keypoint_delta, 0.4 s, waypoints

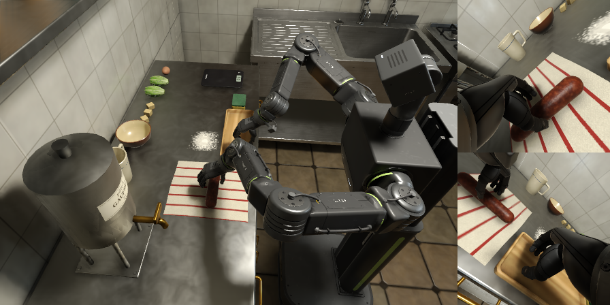R 72 778 806, 0 100 0, -100 0 9, 30, tips 13 18 105, 18 61 105, 3 61 105, -10 61 102, -23 63 92. L -46 811 639, 0 100 0, 99 0 -12, 49, tips 12 -9 105, 18 -70 106, 3 -70 106, -11 -70 102, -23 -72 92. Base. Camera 1759, 1 72 69, 100 -1 0

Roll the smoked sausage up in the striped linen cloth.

R494523411503501500494501500t500500500i500500500m500499499r500500500l500500500 L596491400505500501495500499t500500500i500501500m500500500r500500500l500500500 B500500500
